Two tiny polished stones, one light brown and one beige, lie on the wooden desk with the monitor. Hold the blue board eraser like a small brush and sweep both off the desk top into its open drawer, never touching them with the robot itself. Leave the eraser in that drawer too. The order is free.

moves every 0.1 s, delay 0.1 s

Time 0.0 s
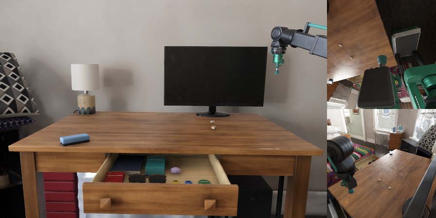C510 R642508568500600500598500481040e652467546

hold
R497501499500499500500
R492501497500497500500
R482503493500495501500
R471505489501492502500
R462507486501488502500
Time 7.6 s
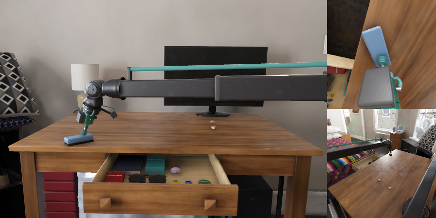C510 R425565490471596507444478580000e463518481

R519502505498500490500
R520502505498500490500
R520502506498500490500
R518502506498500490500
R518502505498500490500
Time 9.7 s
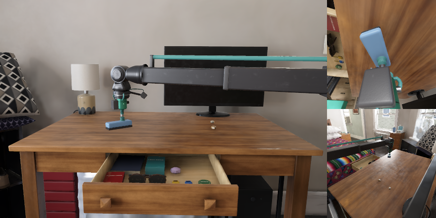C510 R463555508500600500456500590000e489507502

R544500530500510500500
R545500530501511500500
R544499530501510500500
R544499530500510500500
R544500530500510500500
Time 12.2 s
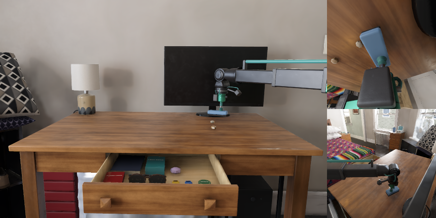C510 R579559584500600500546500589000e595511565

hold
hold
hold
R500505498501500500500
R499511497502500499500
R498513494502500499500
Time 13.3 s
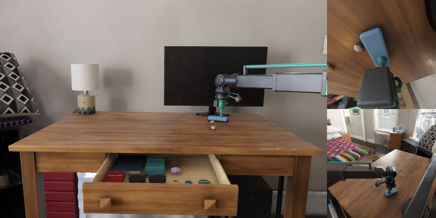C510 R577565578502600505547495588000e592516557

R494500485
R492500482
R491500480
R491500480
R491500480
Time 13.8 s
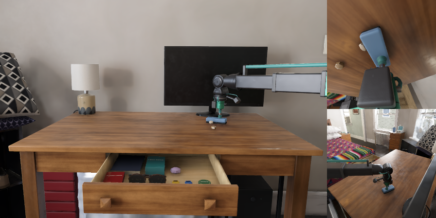C510 R573565568502600505547494588000e589516548

R490500479
R491500480
R491500480
R490500479
R491500480
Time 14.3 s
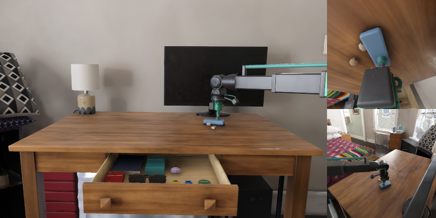C510 R567566557502600505547494588000e584516538

R492500482
R493500484
R493500485
R494500486
R494500486
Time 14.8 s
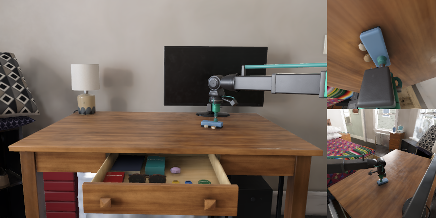C510 R563566548502600505547494588000e581516530

R492500484
R491500482
R491500481
R491500480
R491500479
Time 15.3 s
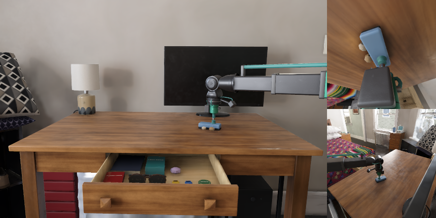C510 R559566539502600505547494588000e577516521

R491500480
R490500480
R490500479
R491500479
R491499480
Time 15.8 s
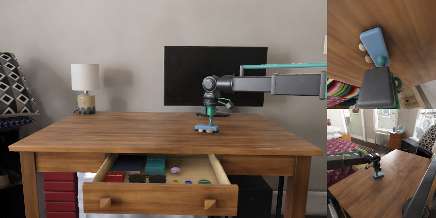C510 R553566528502600505547494588000e573516511

R491500480
R491500479
R491500480
R490500480
R490500480
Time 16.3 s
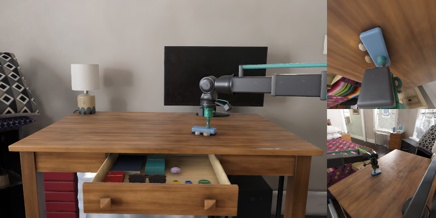C510 R547566515502600505547494588000e568516501

R491500480
R491500479
R491500479499500500500
R491500480
R491500480
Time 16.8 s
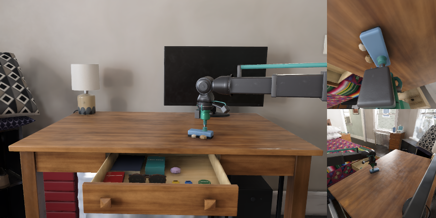C510 R542566504502600504547495588000e564516492

R490500479
R490500479
R491500481
R491500480
R491500480
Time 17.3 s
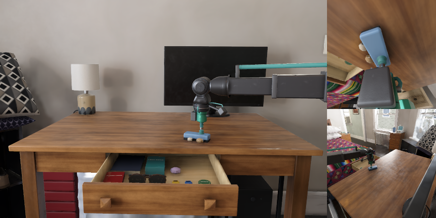C510 R537566493502600504547495588000e559516482

R491500480
R491500480
R491500480
R491500481
R492500484
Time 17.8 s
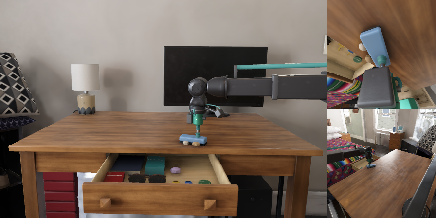C510 R532566483502600504547495588000e554516472

R493500485
R494500486
R494500486
R493500486
R493500486
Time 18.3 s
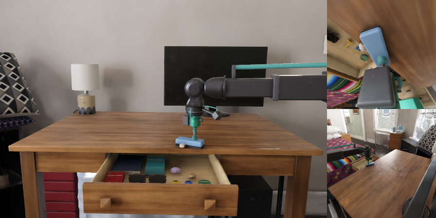C510 R528566474502600504547495588000e551516465

R494500487
R495500488
R497500493
R499500498
hold
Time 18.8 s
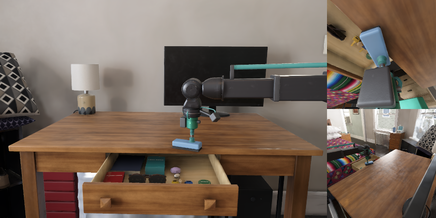C510 R525566469502600504547495588000e548516461

hold
hold
hold
hold
hold
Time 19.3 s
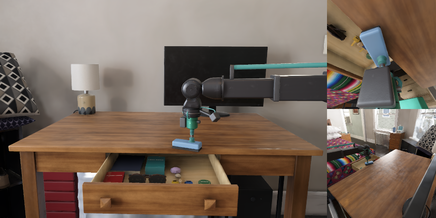C510 R525566469502600504547495588000e548516461

hold
hold
hold
hold
hold
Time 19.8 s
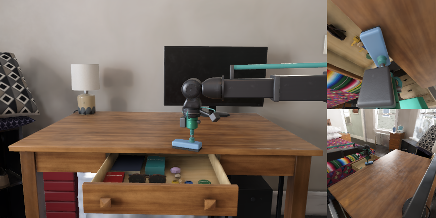C510 R525566469502600504547495588000e548516461

R499500496500499500500
R499500490500497500500
R497500480500494500500
R496500470500492500500
R495499462500489500500
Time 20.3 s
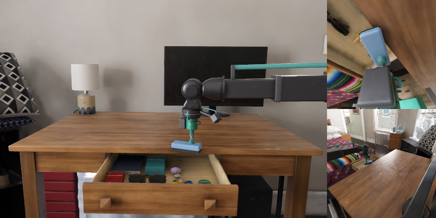C510 R524566461502600504540495592000e548516454

R494499455500486500500
R493501453500486500500
R494502462500489500500
R497501482500494500500
hold
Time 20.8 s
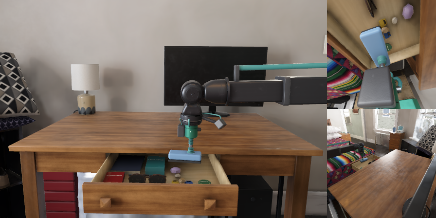C510 R521566441501600505520495598000e545517437

hold
hold
hold
R500502498499499500500
R499506495497498500500
R497513491494496501500
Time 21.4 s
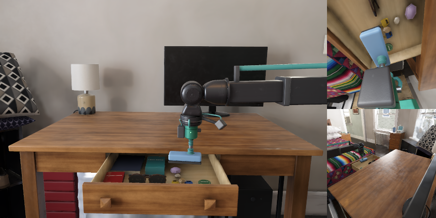C510 R521568440501600502518498598000e545518437

R496520488492494502500
R497525488492494501500
R498528490493495500500
R498527494496497501500
R499524498
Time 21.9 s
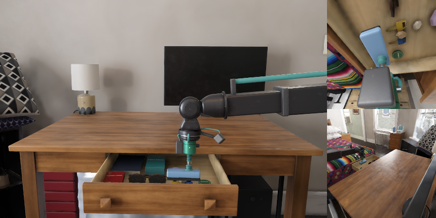C510 R519582435499600491509510599000e544530437

R500518499499500500500
R500511500
R500505500
hold
hold
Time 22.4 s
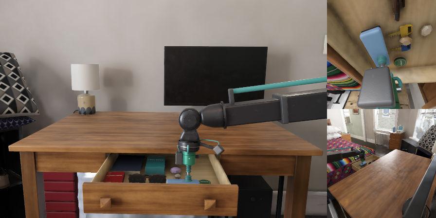C510 R519586435499599490509510599000e544535438

hold
R500501500
R500503500
R500505500
R500505500
R500505500
R500505499
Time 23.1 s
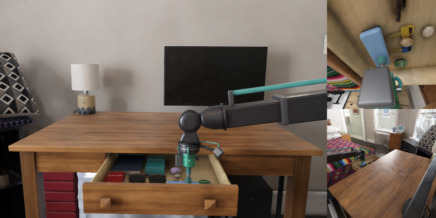C510 R519588435499599490509510599000e544537437

R500505497499500500500
R500500500500500500500
hold
hold
hold
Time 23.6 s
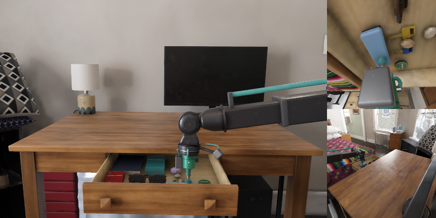C510 R519589435499599490509510599000e544537437

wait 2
R500500500499500500500
R500502499498499500500
R500503497498499500530
hold
R500503498
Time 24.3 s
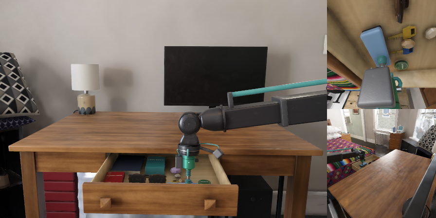C510 R519589434499599488508512599000e544537438

hold
hold
hold
R500500500
R500495501
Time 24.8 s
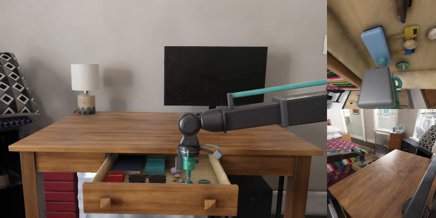C510 R519590434499599487508513599040e544538437

R500489502
R501477503501500500500
R501466503
R500457504502500500500
R500452506503500500500
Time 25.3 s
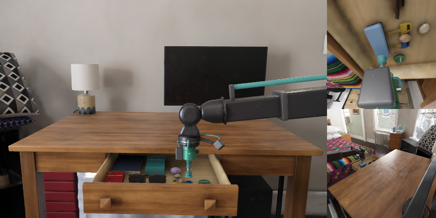C510 R519578435499599489508511599040e544525438

R500455505
R500461504501500500500
R500473503501500500500
R500484502501500500500
R500493501
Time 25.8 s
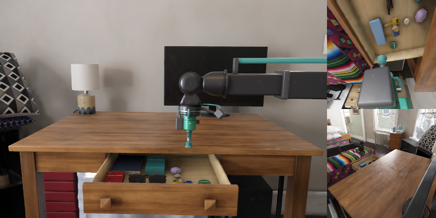C510 R519558437499600492508508599040e544509439

hold
hold
hold
hold
hold
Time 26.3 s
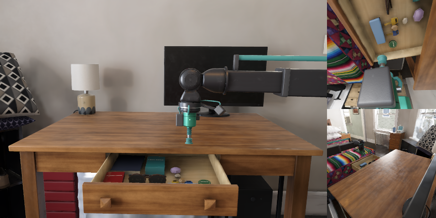C510 R519557437499600492508508599040e544509439

hold
hold
hold
hold
hold
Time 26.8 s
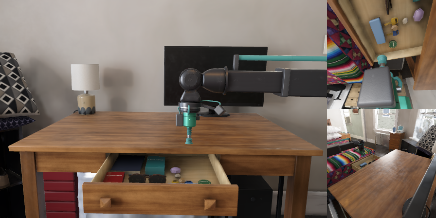C510 R519557437499600492508508599040e544509439

done
